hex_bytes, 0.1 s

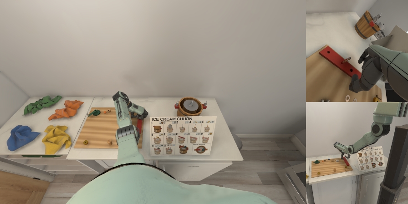R -112 823 547, 1 99 -16, 100 -1 -1, 29, tips 22 23 129, 22 89 130, 8 52 89, -13 48 80. Base. Head -25 49. Camera 872, 0 75 66, 100 0 0

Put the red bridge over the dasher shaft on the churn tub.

80F7FC84E800800800BEE800800800800800800800800800800800800800800800800800
